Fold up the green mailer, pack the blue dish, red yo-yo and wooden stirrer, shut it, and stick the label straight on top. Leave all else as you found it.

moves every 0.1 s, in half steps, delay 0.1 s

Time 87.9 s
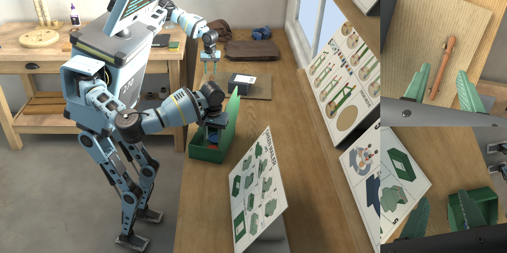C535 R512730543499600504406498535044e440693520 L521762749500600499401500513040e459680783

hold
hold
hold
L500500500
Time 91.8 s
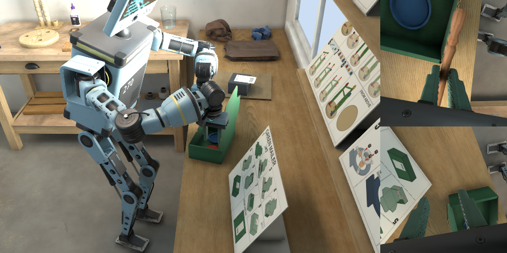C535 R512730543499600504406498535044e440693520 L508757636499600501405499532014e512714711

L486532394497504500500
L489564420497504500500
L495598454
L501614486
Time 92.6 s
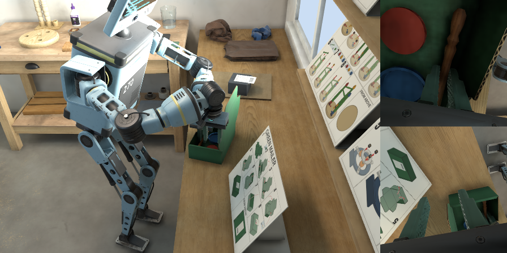C535 R513730543499600504406498535044e440693520 L505783611500600500406500535014e506725687

hold
hold
hold
hold
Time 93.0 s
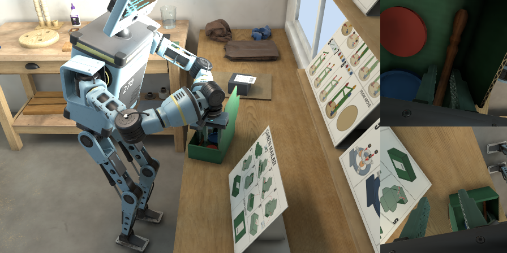C535 R512730543499600504406498535044e440693520 L505785611500600500406500535022e505726687

hold
L500444500
L503388503500500500523e527448504
L513370518494500502500
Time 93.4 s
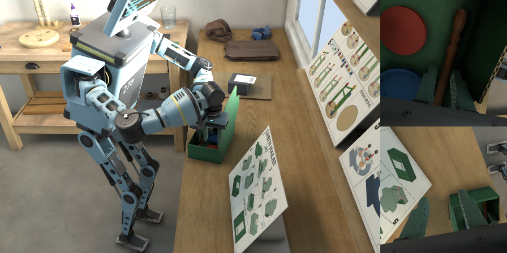C535 R513730543499600504406498535044e440693520 L505781611499600500406499535022e506724687

L523382536488500505500
L539398558479500510500
L551412575473500512500
L557420583472500513500
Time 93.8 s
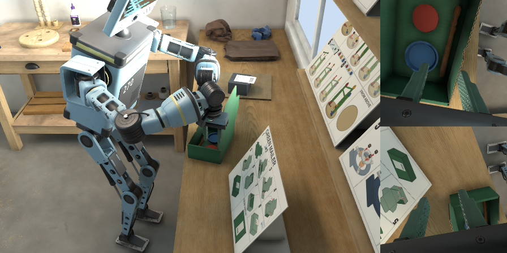C535 R512730543499600504406498535044e440693520 L510754618496599490406500535045e512714699

R504500507 L562422579470500515500
R515500540 L580432563470500515500
R530502575e540490532 L603444547473500512500
R534518586e544488536 L620462527475500511500
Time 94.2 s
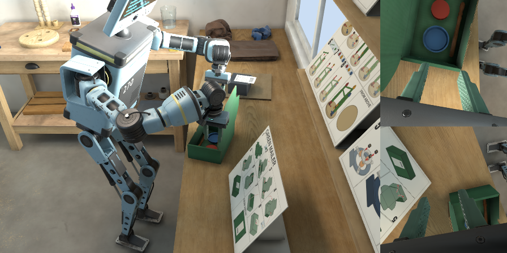C535 R514730547499600504406498535044e442693521 L524737635487594468406499535045e512710722

R531534576500500500476e538502536 L618482509478498508476
R518548545 L574528492487498506500
R507552518500500500460 L527562485496500501460
R501536504 L502552487499500498470
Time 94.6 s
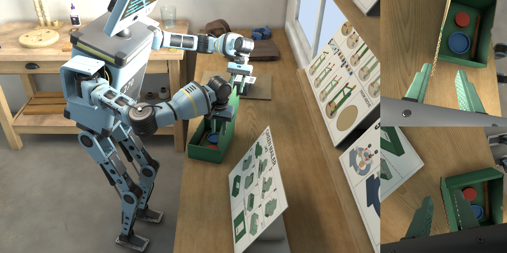C535 R520737563499600504406498535026e450693528 L547734639481586454406498535031e512709722

hold
hold
hold
L499502498
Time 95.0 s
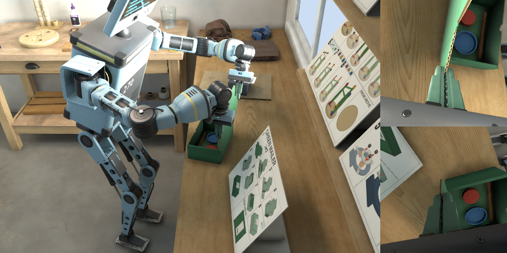C535 R520741563499600503406498534002e450695529 L547741637481586453406498535002e511712721

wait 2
R491500508500526497500 L487502500502476499500e492500528
R479500515500550497500 L474504504500452497500
R474502519500556494500 L466504503500444497500
R476502521500558494500 L467506502499444498500
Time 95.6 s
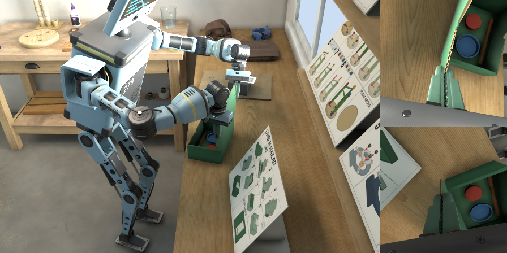C535 R518741564501600503414499551002e448696527 L545741638492586450401500517002e509713727

R480504523500558494500 L469508498497444497500
R482506526502556493500 L468508496496442495500
R482506528502556490500 L466510494495444497500
R482508528502558490500 L467512492493446498500
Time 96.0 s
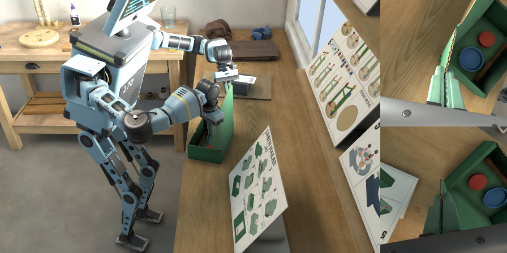C535 R512742568507600500443504582002e445698524 L538741638518585450404505473002e505715736

R485510529504556489500 L468512488492446497500
R488510529504556489500 L470514486490446495500
R489512530505556488500 L470516486488446495500
R489514530505554485500 L469518485486446496500
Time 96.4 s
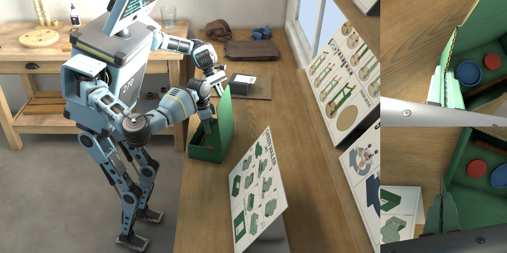C535 R509743574517599496484506598002e443701524 L532742636544579458424508435002e504721733

R489516530506552482500 L471520485484448493500
R489520530506552479500 L473522484481452490500
R488526529505546475500 L473526486478456487500e478550453
R482532526502538469500 L471532491476462481500e471550467
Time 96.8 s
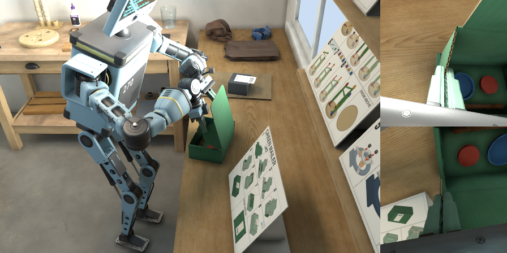C535 R506745580530595490525502597002e443706525 L526745633567568470456504410002e501732721

R477542519493522461500 L470542499474478470500e462546498
R472548513485508458500 L471546506478492461500e460538527
R478540508487500469500 L478536508485502470500
R487526503490498485500 L488524505493504482500
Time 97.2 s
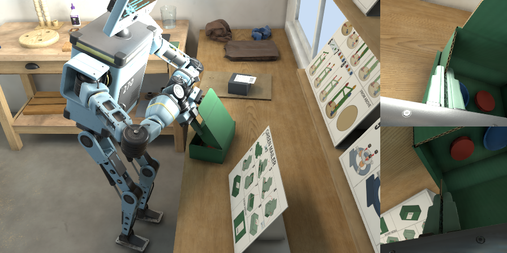C535 R501752585556580479541494591002e439714525 L519753633587543474473496404002e494742719

R494520500492496491500 L493516504497504490500
R494520500492496491500e497504500 L493516504497506490500
R494520500491498492500e506492500 L493516504498506488500
R494518505494496492500e525460502 L493516504498506488500
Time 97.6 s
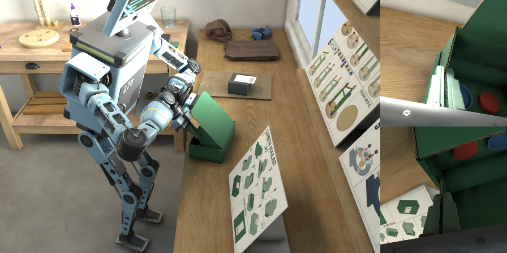C535 R499756585567570476538495592002e437717525 L517757634591529470470497405002e490744723

R494518505494496492500e549416505 L493514504497506490500
R494514500493498495500e546422508 L494512502498504494500
Re521460506
hold
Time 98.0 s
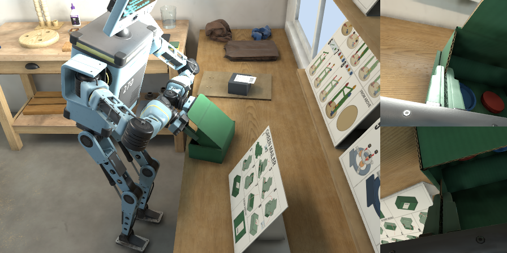C535 R498759586573563474535498594002e444705525 L516759635593520468467499405002e489745726

L497502497500502503500
R500500500500500500500
hold
hold
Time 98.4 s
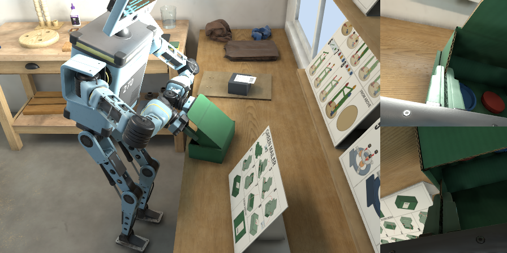C535 R498759585573563474535498594002e445704526 L516759635593520468467499405002e489745725

hold
hold
R502500499500500500514
hold
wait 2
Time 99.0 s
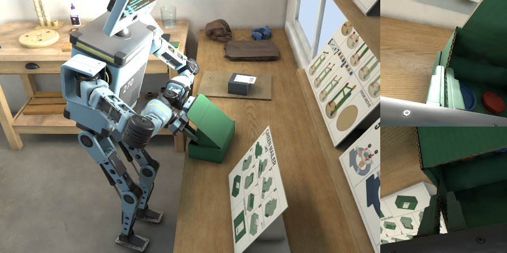C535 R498759585573563474535498594011e445703526 L516759635593520468467499405002e489745725

R490494503500500503500
R472480511
R464472513502502506500
R468474509505502512500
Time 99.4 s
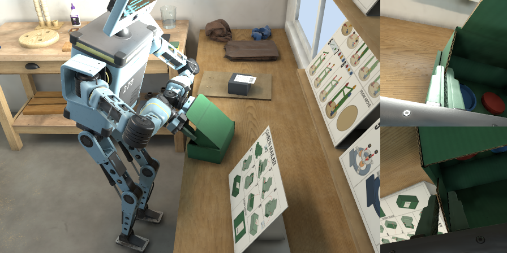C535 R495757586572564474535498594016e445703526 L516759635592520467467499406002e489745726

R470482481507496520500
R465490440511488528500e418448428
R469490432506478529540
R484484456495464525540 L500502500
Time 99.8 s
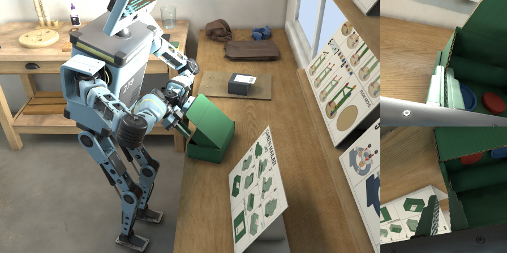C535 R488753581563575480532499595016e437697518 L516759635592520467466499406002e489745726

R499480477488456520540
R504478483486454517500e464454483
R503478485484454519500e474452488
R504476486486454520500e482456494
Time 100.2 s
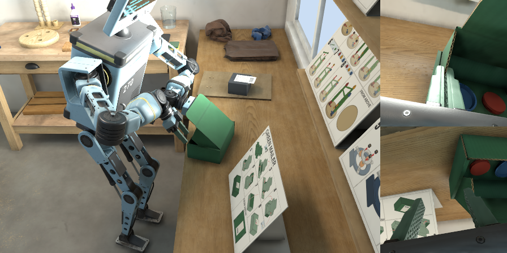C535 R486749574554584492501509600064e424686510 L516759635592520467466499406002e489745726

R506472492486454520500e490460498
R509466498484454519500e501460504
R515456508486454517500e516458513
R521448519487454519500e529452522
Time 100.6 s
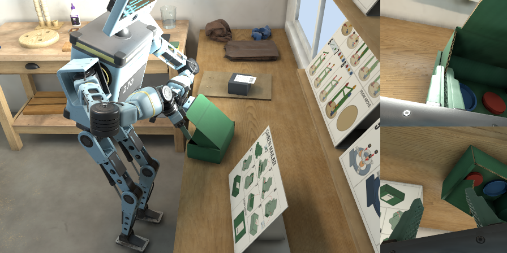C535 R487743572544590498470517594064e422677509 L516759635592520467466499406002e489744726

R525444529486454520500
R530436535484454519500
R532454549484456519500
R543470571487458516500
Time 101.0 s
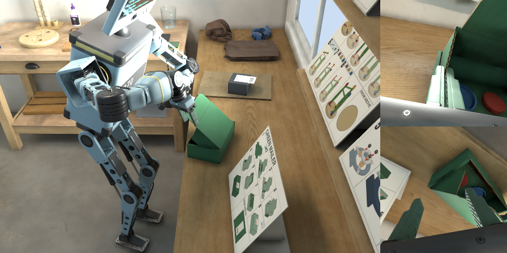C535 R492730577529596500433520572064e430666516 L516759635592520467466499406002e489744726

R548494590489464515500
R549512600490470513500e596492594
R550522605491472511500
R551524606491474511500
